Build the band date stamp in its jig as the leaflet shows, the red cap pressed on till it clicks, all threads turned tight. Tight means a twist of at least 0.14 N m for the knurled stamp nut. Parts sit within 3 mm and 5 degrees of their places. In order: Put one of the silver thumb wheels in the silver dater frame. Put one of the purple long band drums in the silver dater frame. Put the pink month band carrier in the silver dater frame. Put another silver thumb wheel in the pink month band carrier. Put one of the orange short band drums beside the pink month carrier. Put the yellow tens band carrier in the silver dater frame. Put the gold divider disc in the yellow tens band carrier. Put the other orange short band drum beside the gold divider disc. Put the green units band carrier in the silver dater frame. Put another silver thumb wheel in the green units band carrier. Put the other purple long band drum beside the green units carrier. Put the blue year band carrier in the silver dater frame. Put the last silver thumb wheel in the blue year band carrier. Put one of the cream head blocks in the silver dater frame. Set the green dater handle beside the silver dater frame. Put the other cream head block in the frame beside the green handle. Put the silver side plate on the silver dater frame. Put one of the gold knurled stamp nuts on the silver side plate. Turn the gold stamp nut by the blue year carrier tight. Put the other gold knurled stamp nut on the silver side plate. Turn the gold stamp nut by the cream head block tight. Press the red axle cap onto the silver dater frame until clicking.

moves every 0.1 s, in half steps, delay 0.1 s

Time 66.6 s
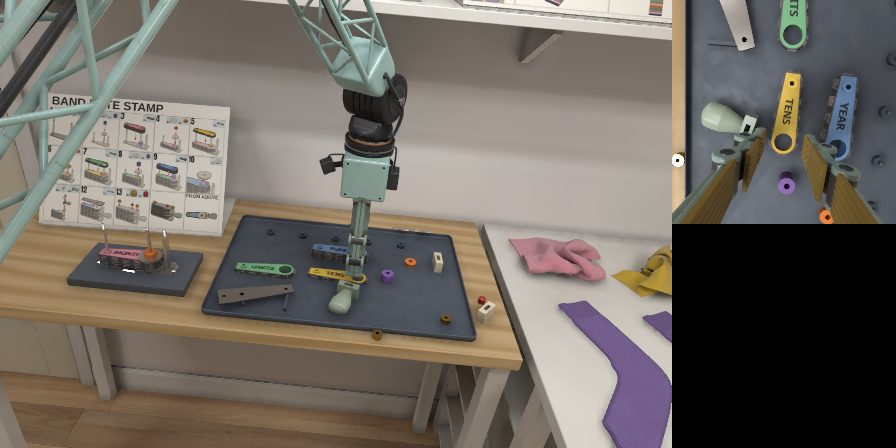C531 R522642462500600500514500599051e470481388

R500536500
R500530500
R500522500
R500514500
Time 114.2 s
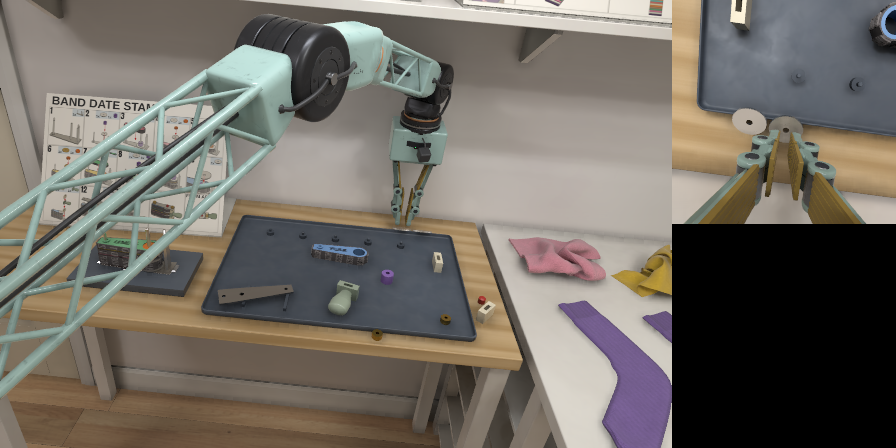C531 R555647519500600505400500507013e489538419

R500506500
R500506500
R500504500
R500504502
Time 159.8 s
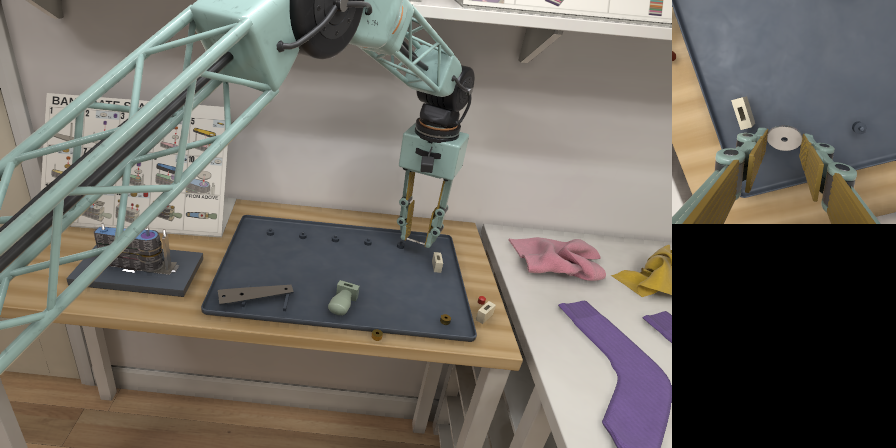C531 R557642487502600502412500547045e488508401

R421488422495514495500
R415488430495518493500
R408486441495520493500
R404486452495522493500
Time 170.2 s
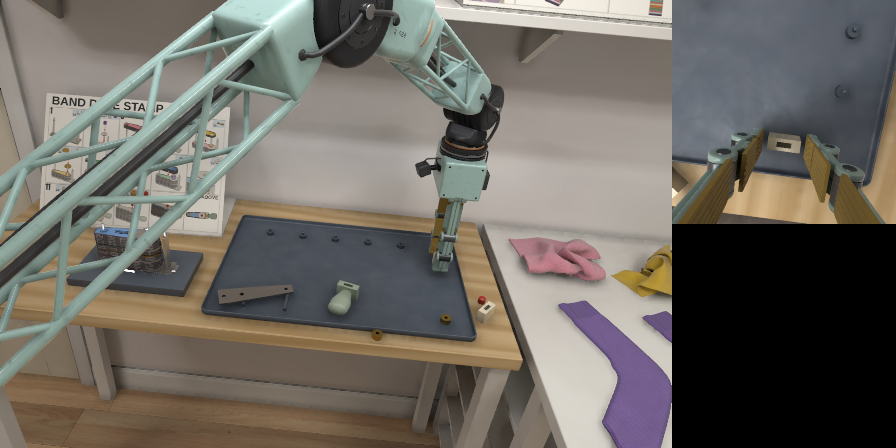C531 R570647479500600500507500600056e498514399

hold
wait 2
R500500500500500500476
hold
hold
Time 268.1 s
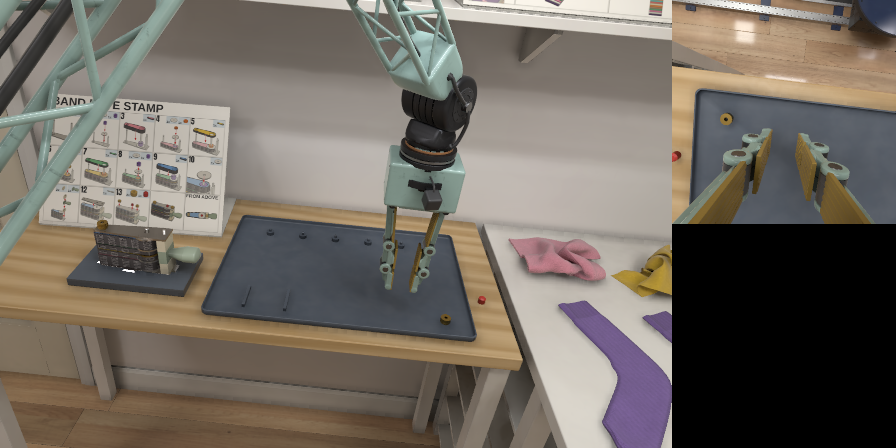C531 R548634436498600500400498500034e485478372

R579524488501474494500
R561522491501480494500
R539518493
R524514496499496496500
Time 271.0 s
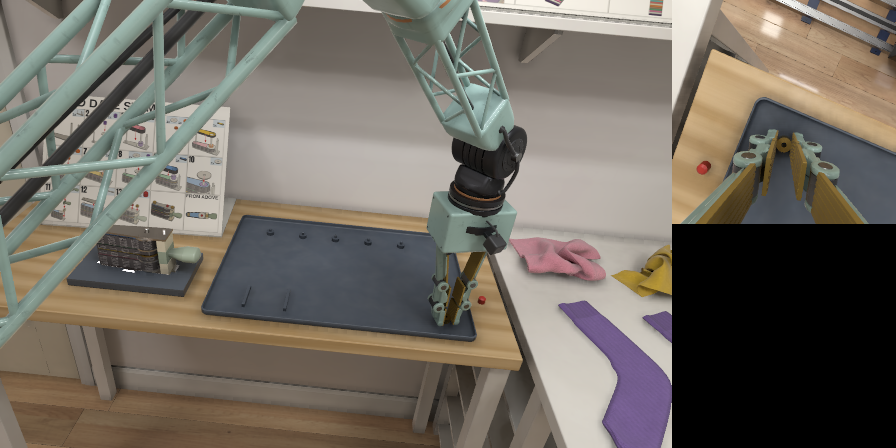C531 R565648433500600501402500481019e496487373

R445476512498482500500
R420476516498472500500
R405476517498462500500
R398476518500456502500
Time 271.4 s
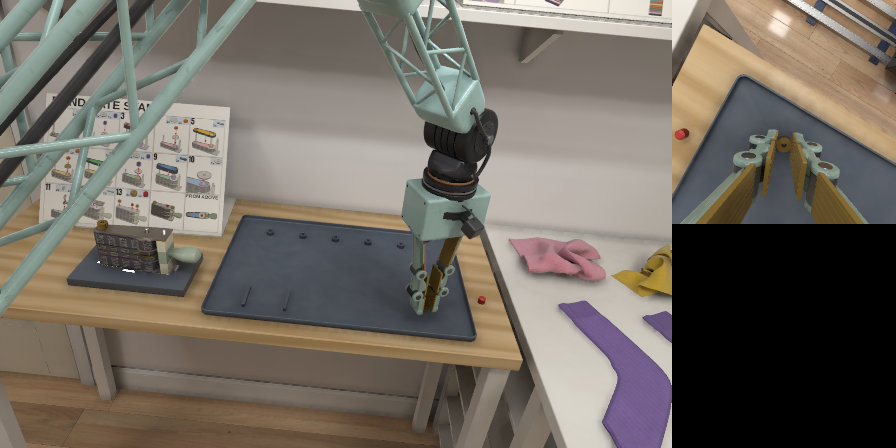C531 R549643436501600500408501461019e485479374

R396476520499452504500
R396478520499446504500
R398478520499442504500
R398478518499440504500
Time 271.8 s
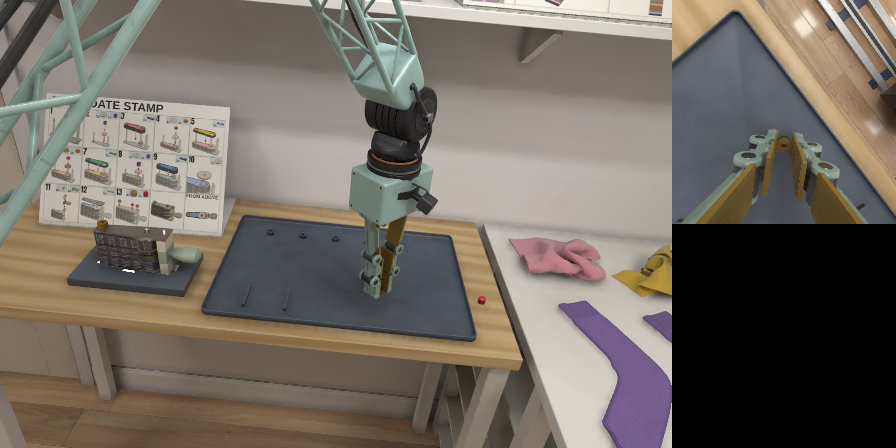C531 R529639440502600500427502432019e474473375

R396478518499438504500
R396478520499436504500
R398480520499434504500
R396480520499432504500
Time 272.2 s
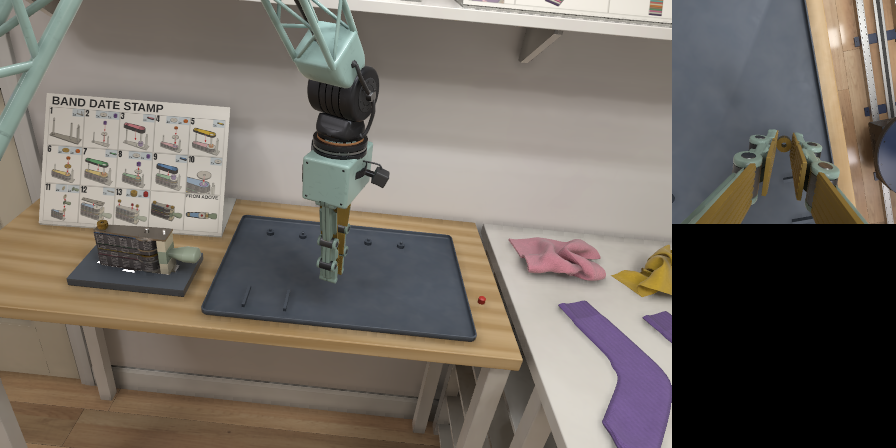C531 R506634444502600500466501406019e460466375

R396478518499432504500
R396478520499434504500
R398478520499436504500
R398478520499436504500
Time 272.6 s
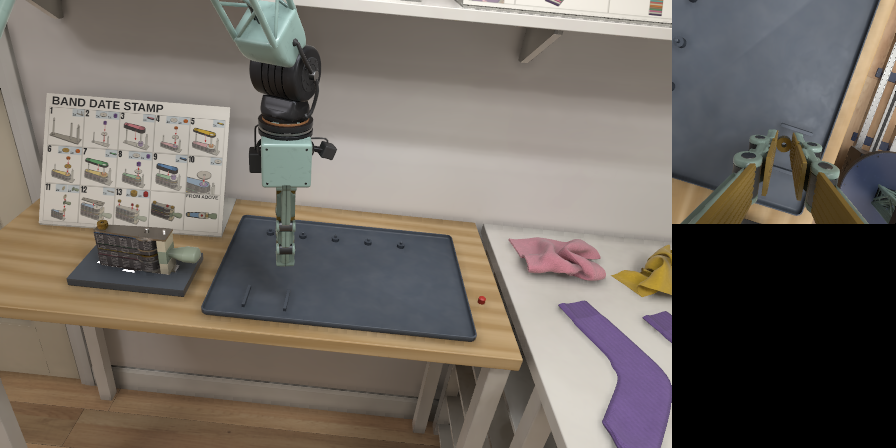C531 R481629449502600500523500403019e443459375

R396478520499436504500
R396480520499440504500
R398480520499442504500
R398480520501446504500
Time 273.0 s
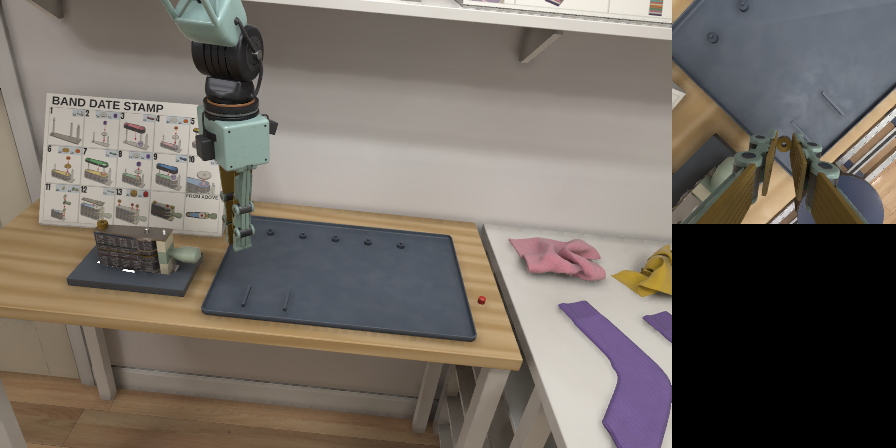C531 R458624453502600500564499423019e430456374

R396480520501450504500
R400480520499456504500
R406484519499462504500
R422492516499472506500
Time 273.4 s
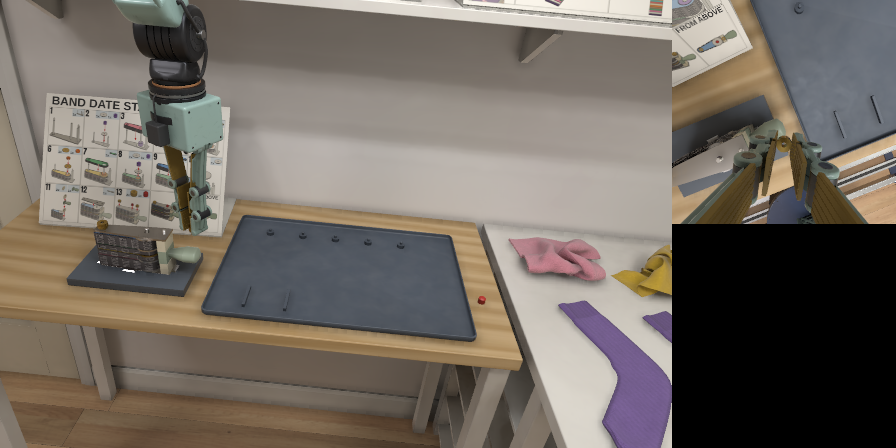C531 R439620456502600500584498446019e421454373

R439496513501482506500
R461502509501490504500
R477504506
R489506504501498504500
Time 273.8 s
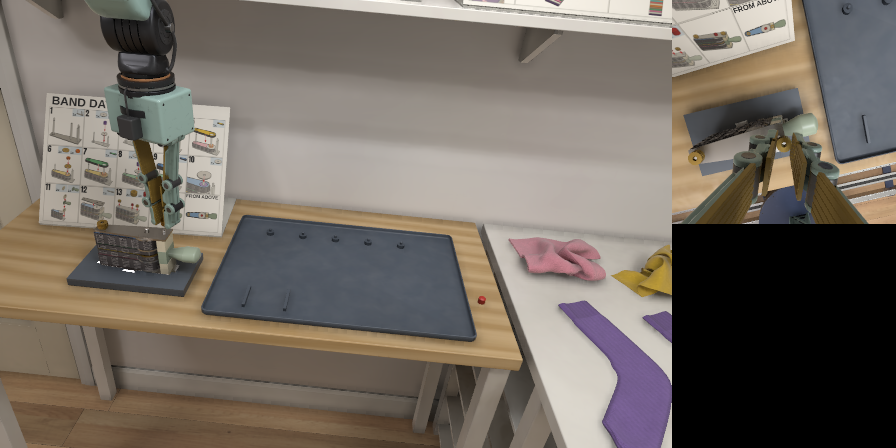C531 R427620458501600500590499457019e415453374

R494504503
hold
hold
hold
R500504500
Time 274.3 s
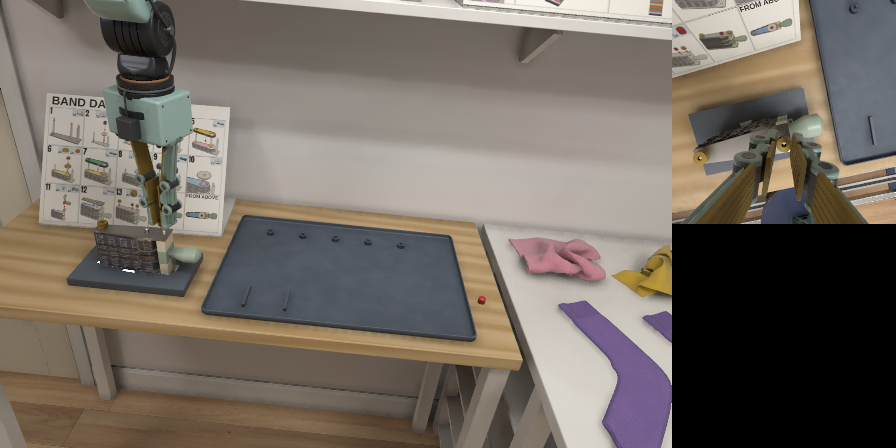C531 R426620459500600500591500458019e415454374

R500508500
R500510500
R500508500
R500506500
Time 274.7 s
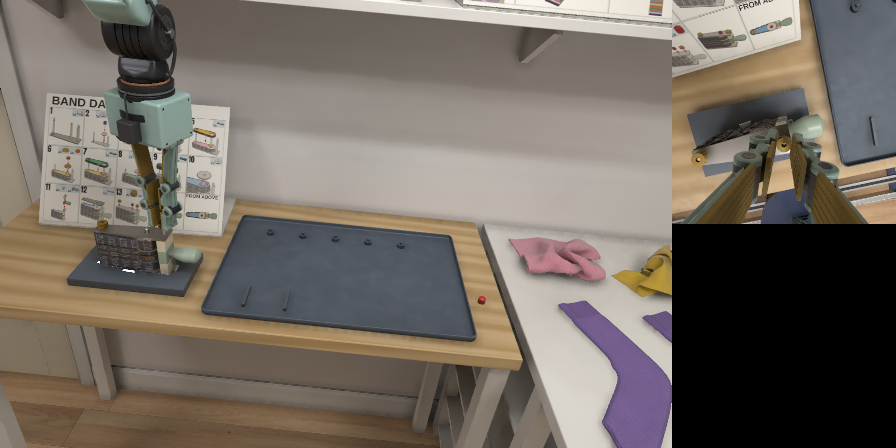C531 R426622459500600500591500458019e415454375

R500504500
R500504500
R500504500
R500504500
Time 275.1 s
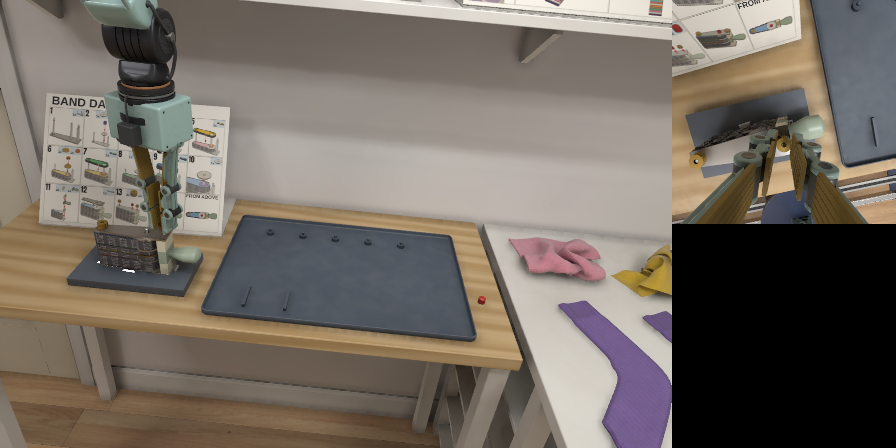C531 R426623459500600500591500458019e415455376

R500504500
R500506500
R500506500
R500504500
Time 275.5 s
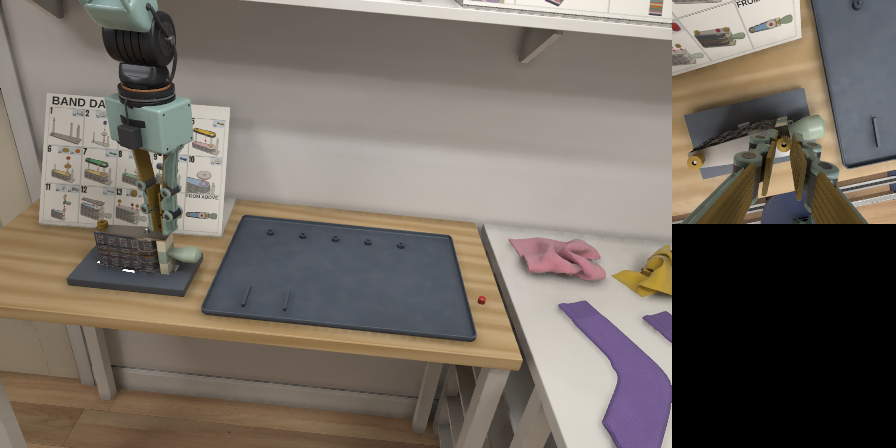C531 R426624459500600500591500458019e415455377

R500500500
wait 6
R500500500500502498500
hold
R500500500500506500500
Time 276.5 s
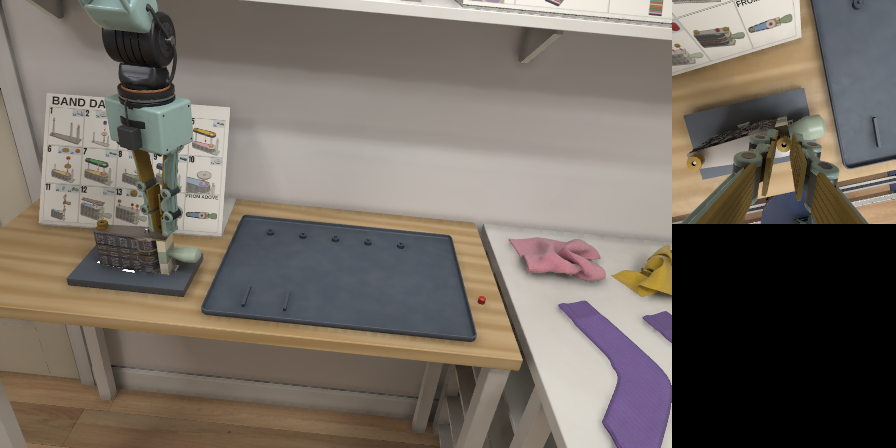C531 R426624459500600500590500457019e415455377

R502500500500534500500
R500500500498562500500
R500500500500576500500
R500500500500578500500
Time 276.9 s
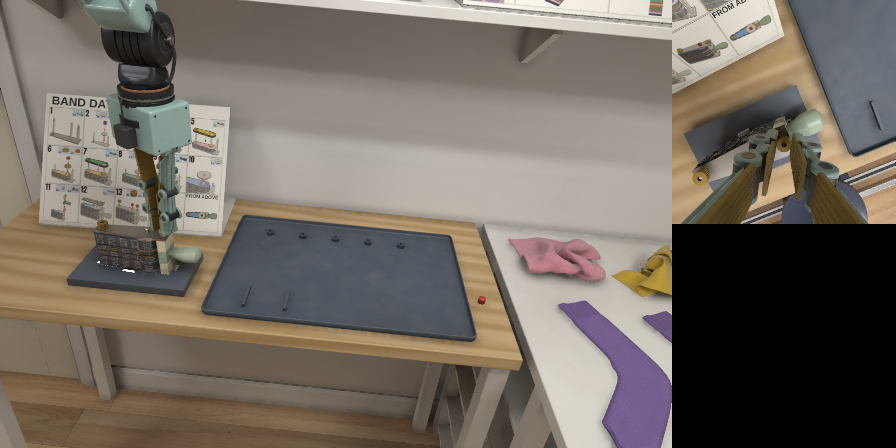C531 R426624459500600500572500431019e415455377

R500500500500578500500
R500500500500578500500
R500500500500578500500
R500500500500578500500
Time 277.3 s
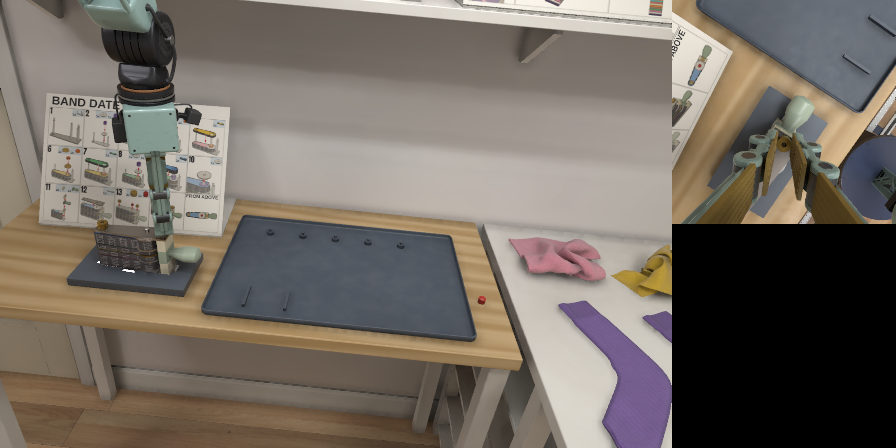C531 R426624459500600500520500402018e415455377

R500500500500578502500
R500500500500578500500
R500500500500578500500
R500500500500578500500
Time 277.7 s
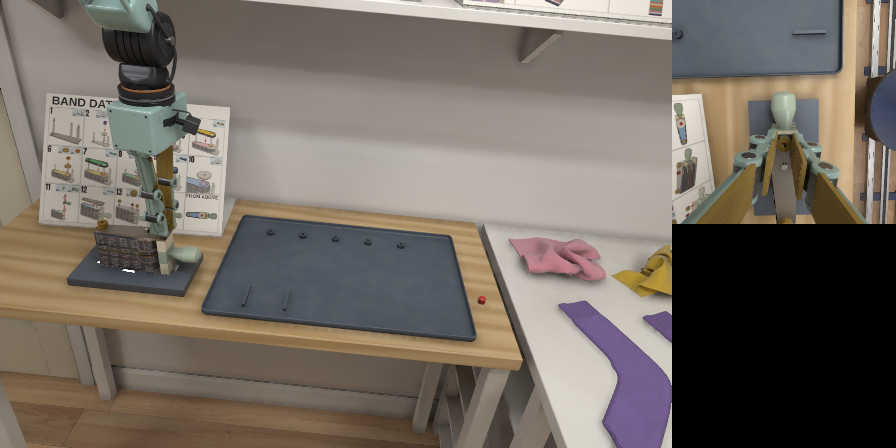C531 R426624459500600500469500405018e415455377

R500500500500578502500
R500500500500580500500
R500500500500580500500
R500500500500578500500
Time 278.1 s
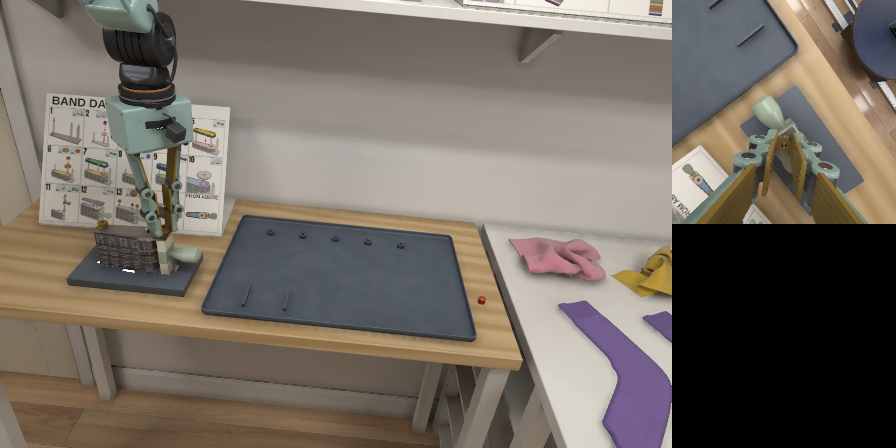C531 R426624459500600500420500440018e415455377

R500500500500578500500
R500500500500578500500
R500502500500578500500
R500502500500580500500
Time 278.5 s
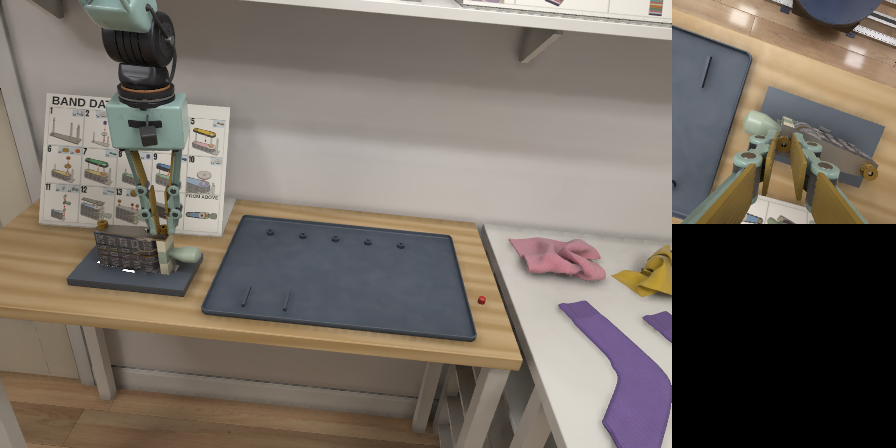C531 R426624459500600500400500503018e415455377

R500502500500578500500
R500502500502578500500
R500502500502578500500
R500502500500578500500
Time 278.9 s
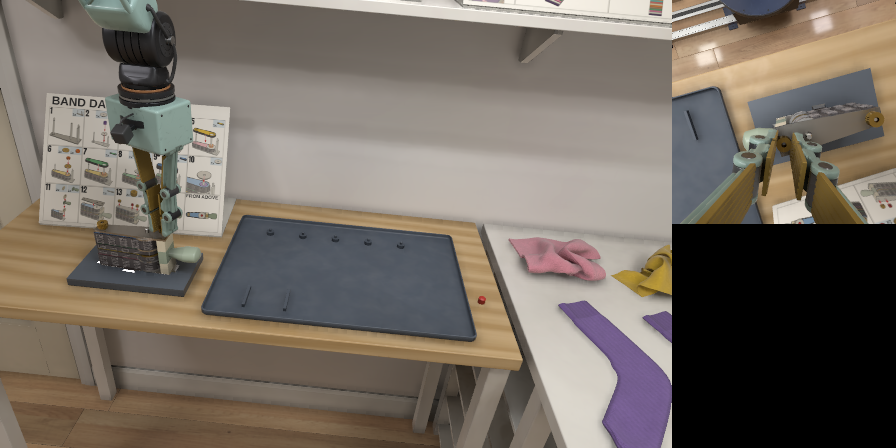C531 R426624459500600500415500553018e415455377

R500502500500578502500
R500502500500578502500
R500502500500580500500
R500502502500580500500
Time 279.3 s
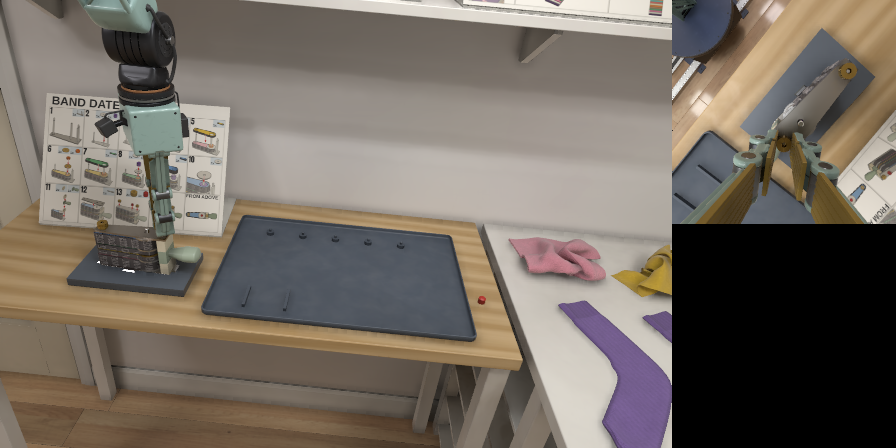C531 R426624459500600500467500594018e415455377

R500502500500578500500
R500502500502578500500
R500502500500580500500
R500502500500580502500
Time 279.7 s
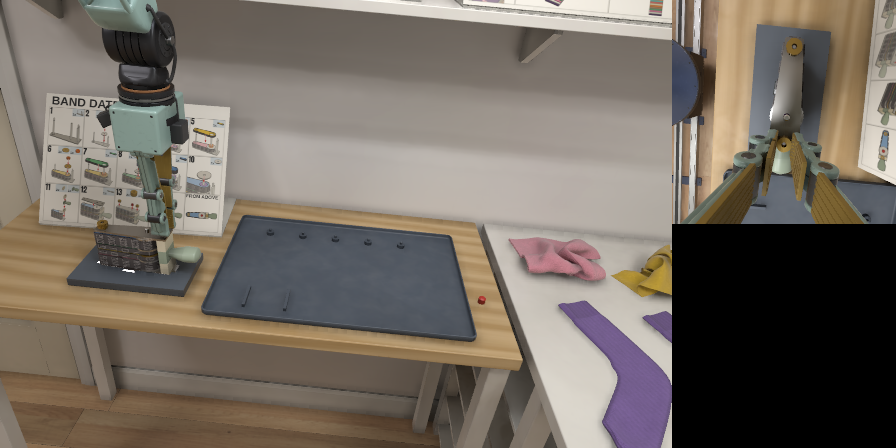C531 R426624459501600500526500596018e415455377

R500502500500578502500
R500502500502578500500
R500502500500578500500
R500502500500578500500
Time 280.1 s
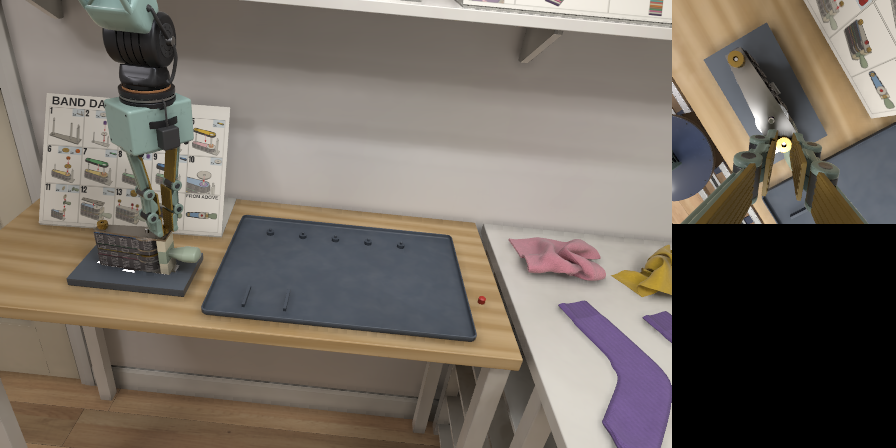C531 R426624459500600500577500564018e415455377

R500502500500578500500
R500502500500574500500
R500502500500546500500
hold
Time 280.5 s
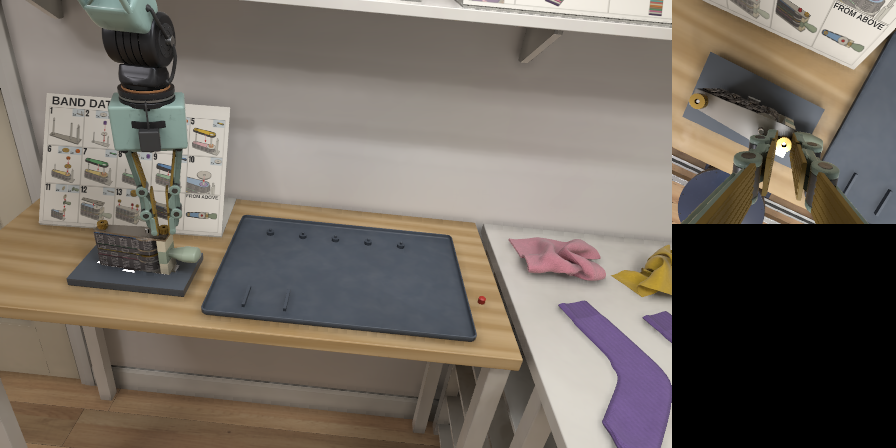C531 R426625459500600500599500514018e415455377

hold
hold
R500502500500500500510
R500502500500500500507
hold
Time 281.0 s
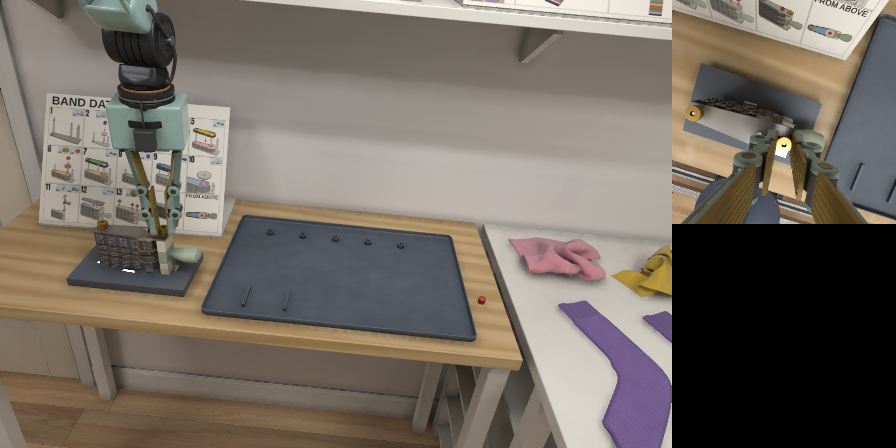C531 R426625459500600500599500511019e415455377

R500502500500492500500
R500500500500466500500
R500498500500438500500
R500498502500424500500
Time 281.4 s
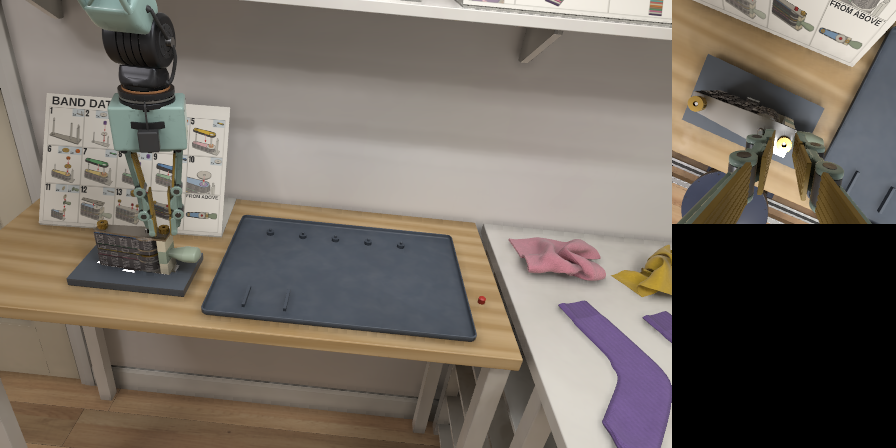C531 R426625459500600500594500535026e415455377

R500500502500420500500
R500500500500420500500
R500500500500420500500
R500498500500420500500
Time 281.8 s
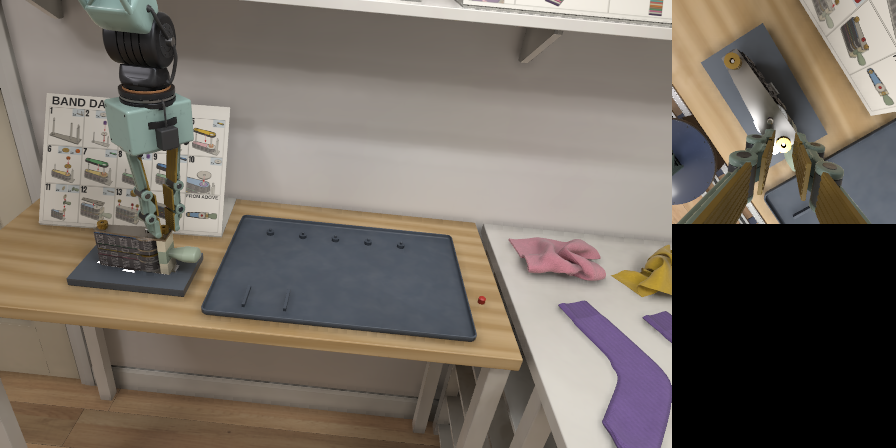C531 R426625459500600500556500583026e415455377

R500500500500422500500
R500498498500422500500
R500500500500422498500
R500500500500420498500
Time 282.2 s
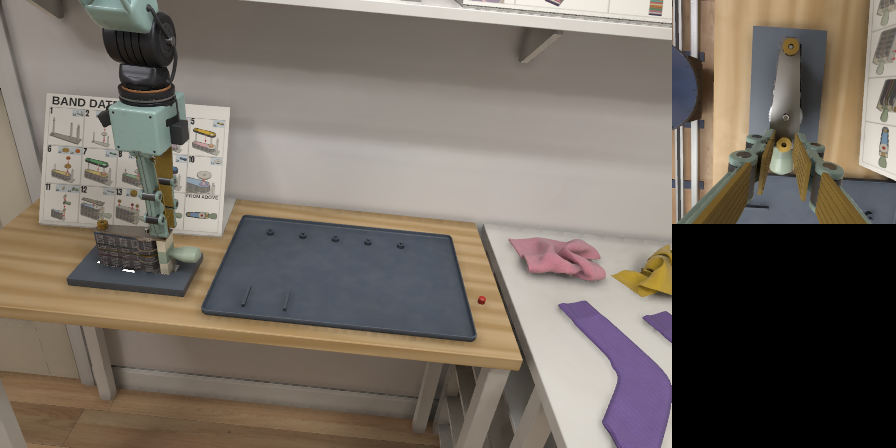C531 R426624459500600500507500600026e415455377

R500500500500420500500
R500498500500422500500
R500500500500422500500
R500500500500420500500
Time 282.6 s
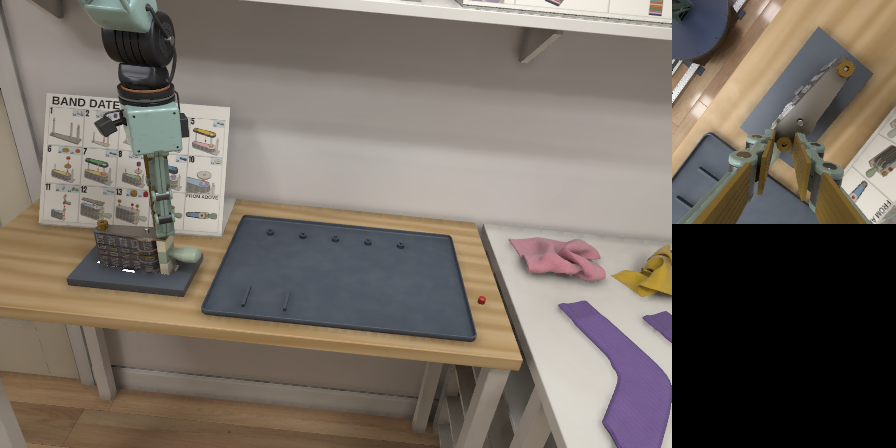C531 R426624459500600500443500582026e415455377

R500500500500420500500
R500500500500422500500
R500500500500422500500
R500500500500420500500
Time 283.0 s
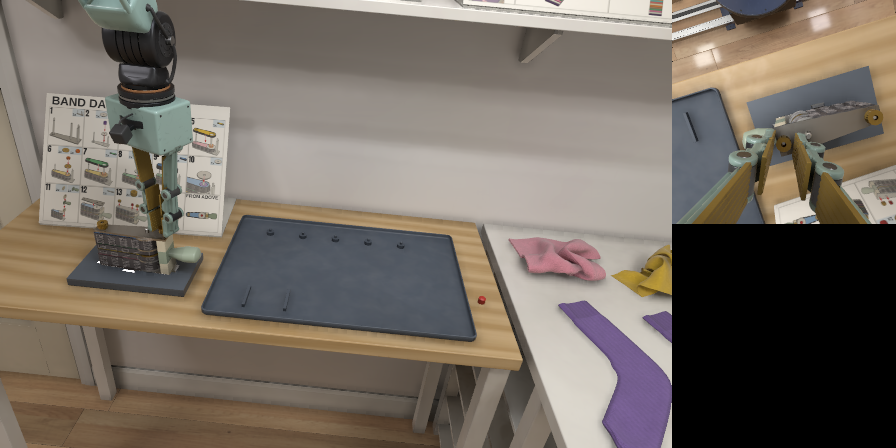C531 R426624459500600500406500534026e415455377

R500500500500422498500
R500500500500422498500
R500500500500420500500
R500500500500420500500
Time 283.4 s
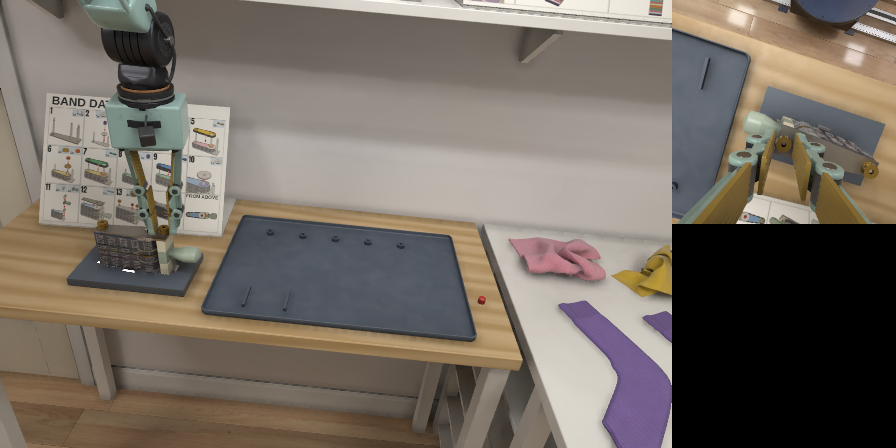C531 R426624459500600500403500475026e415455377

R500500500500422500500
R500500500500420500500
R500500500500420500500
R500500500500422500500
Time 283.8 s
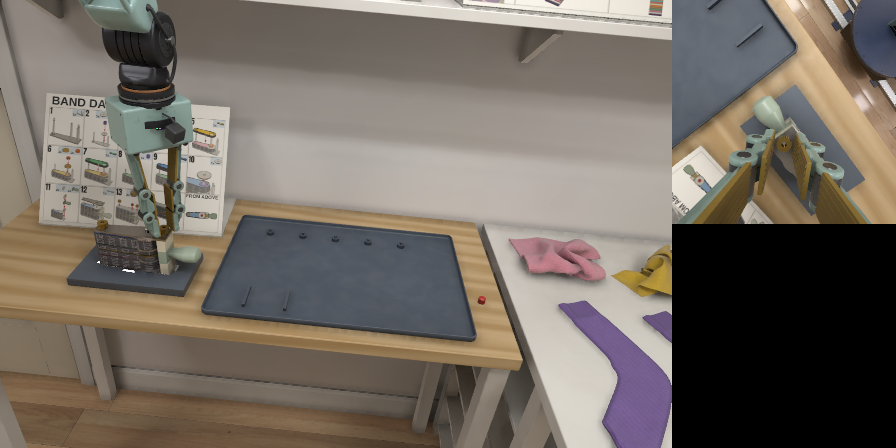C531 R426624459500600500435500424026e415455377

R500500500500422498500
R500500500500420498500
R500500500500420500500
R500500500500422500500
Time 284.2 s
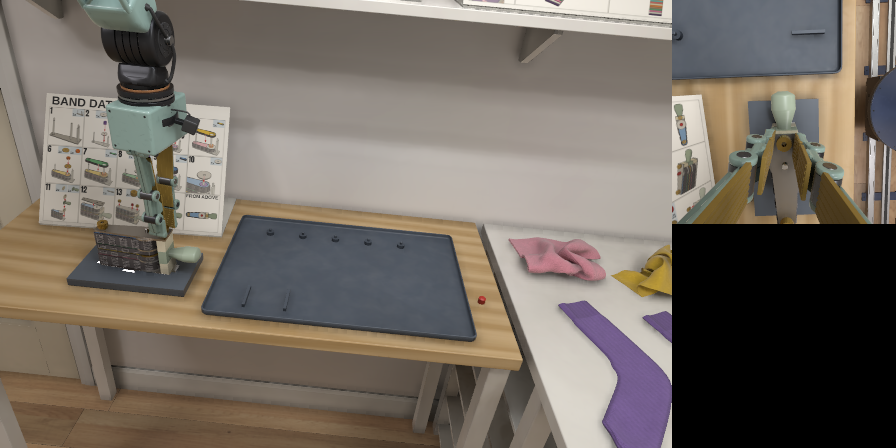C531 R426624459500600500490500400026e415455377

R500500500500422500500
R500500500500422500500
R500500500500422500500
R500500500500420500500
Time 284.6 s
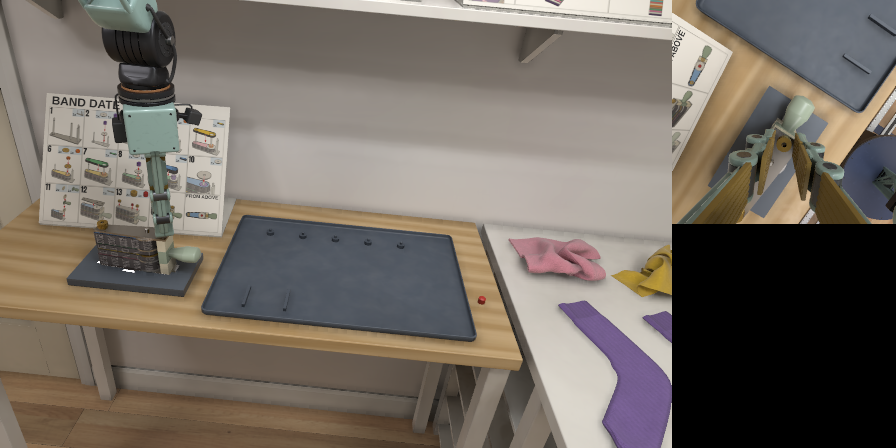C531 R426624459500600500548500412026e415455377

R500500500500420500500
R500500500500422500500
R500500500500428500500
R500500500500454500500
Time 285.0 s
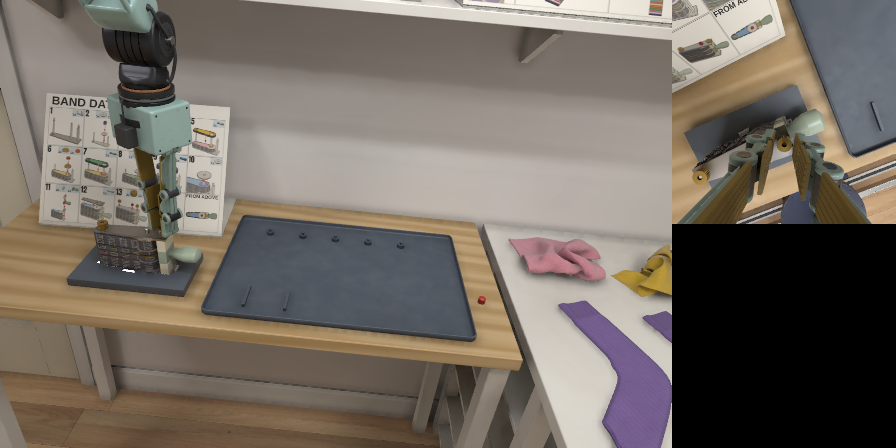C531 R426624459500600500586500449026e415455377

hold
hold
hold
R500500500500502500488
hold
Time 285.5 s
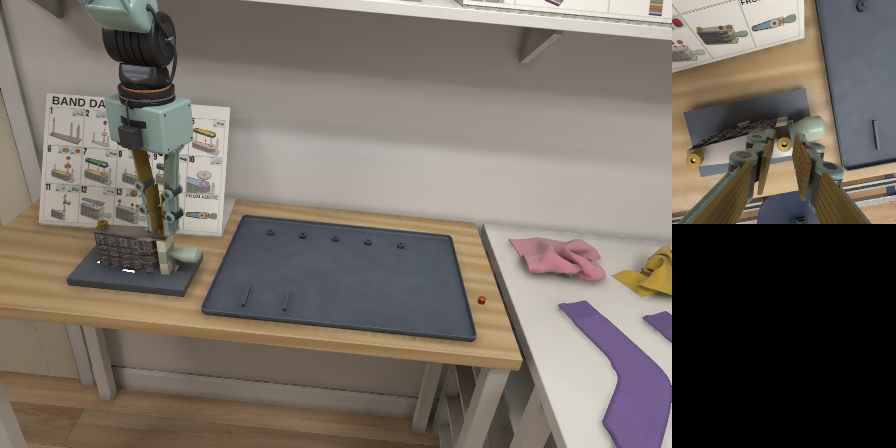C531 R426624459500600500592500460026e415455377

hold
R500500500500506500500
R500500500500534500500
R500500500500562500500
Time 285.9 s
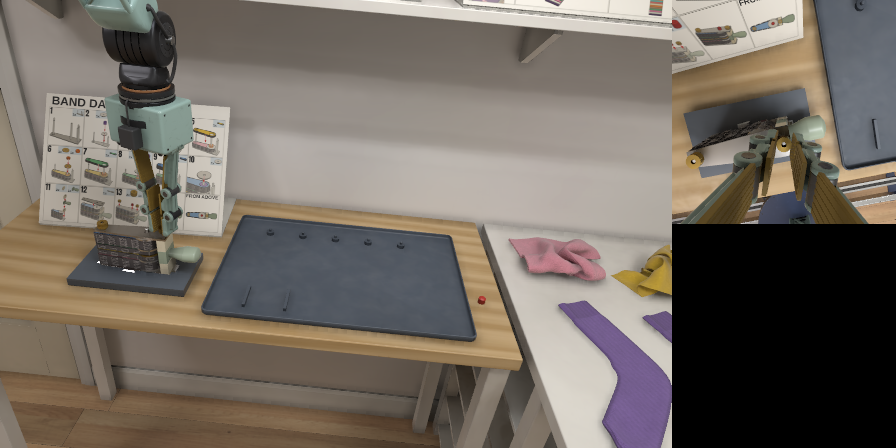C531 R426624459500600500590500456019e415455377

R500500500500576500500
R500500500500580500500
R500500500500580500500
R500500500500578500500
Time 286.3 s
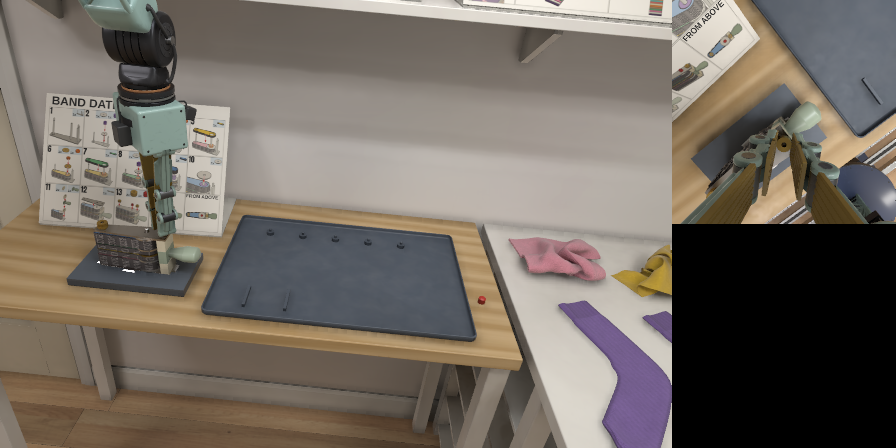C531 R426624459500600500550500414018e415455377

R500500500500578500500
R500500500500580500500
R500500500500578500500
R500500500500578500500
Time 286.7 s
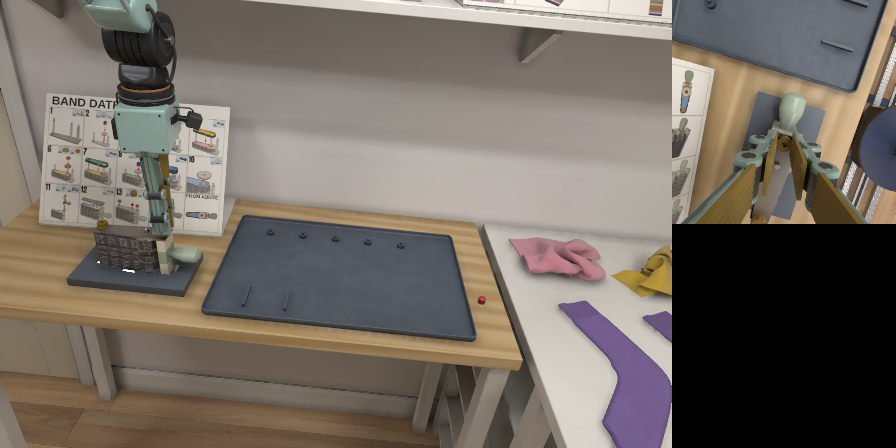C531 R426624459500600500500500400018e415455377

R500500500500580500500
R500500500500580500500
R500500500500578500500
R500500500500578500500
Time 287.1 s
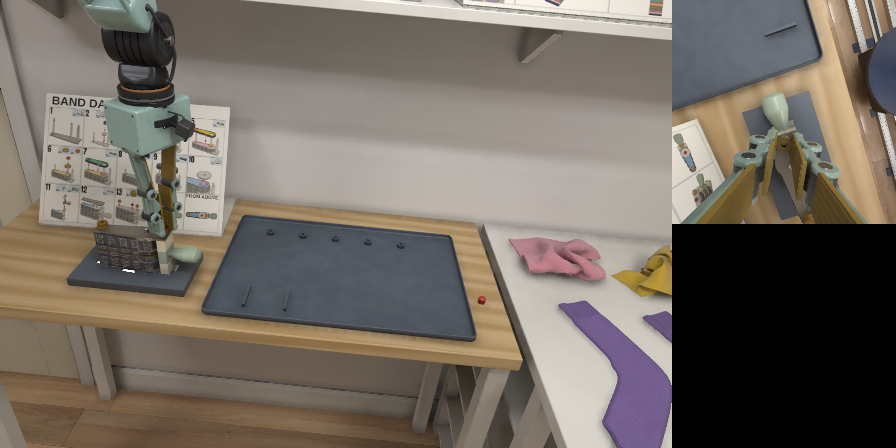C531 R426624459500600500443500418018e415455377

R500500500500578500500
R500500500500580500500
R500500500502580500500
R500502500502578500500
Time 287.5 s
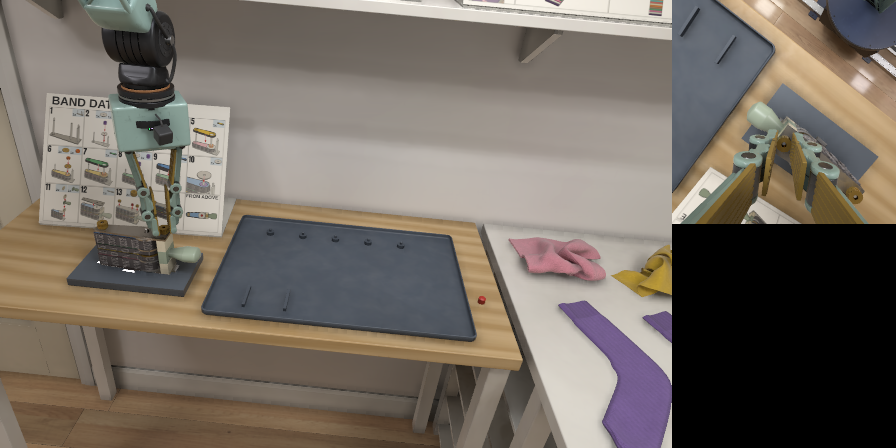C531 R426624459500600500406500465018e415455377

R500502500500578500500
R500502500500580500500
R500502500500580500500
R500502500500578502500
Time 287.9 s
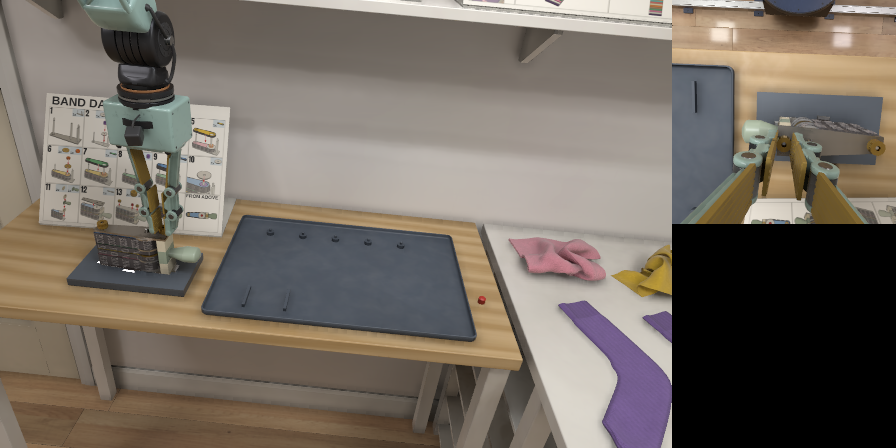C531 R426624459501600500405501532018e415455377

R500502500500578502500
R500502500500580500500
R500502500500580500500
R500502500500578500500
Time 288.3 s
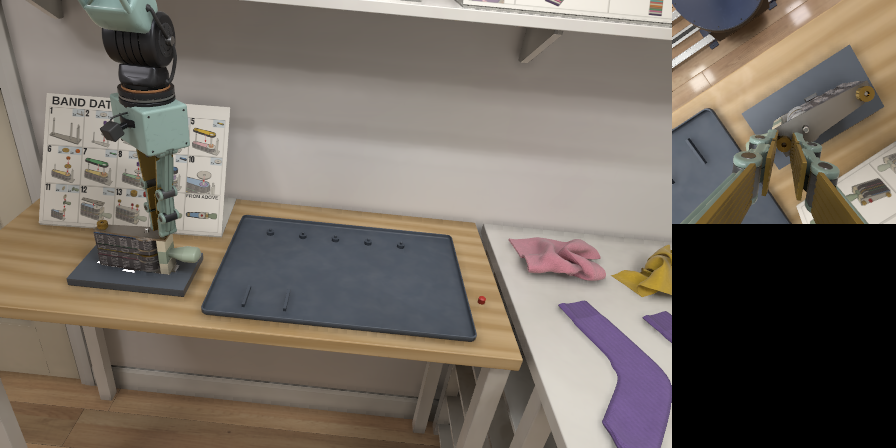C531 R426624459500600500440500580018e415455377

R500502500500578500500
R500502500500580500500
R500502500500580500500
R500502500502578500500
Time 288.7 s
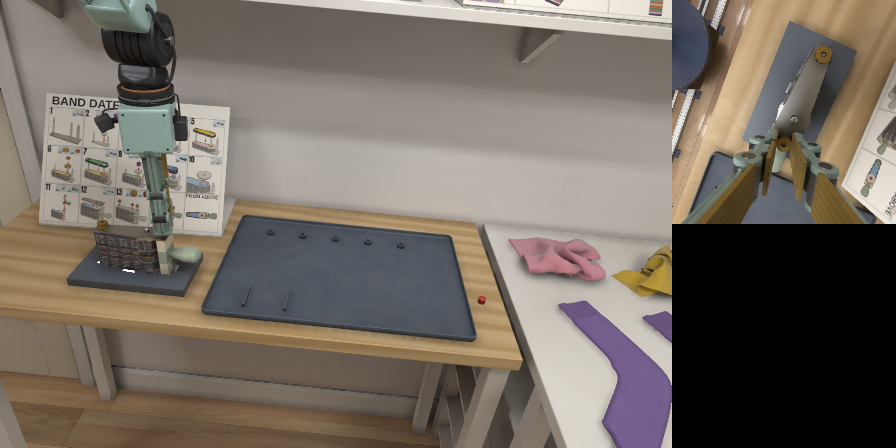C531 R426624459500600500497500600018e415455377

R500502500502580500500
R500502500500580500500
R500502500500578502500
R500502500500578502500
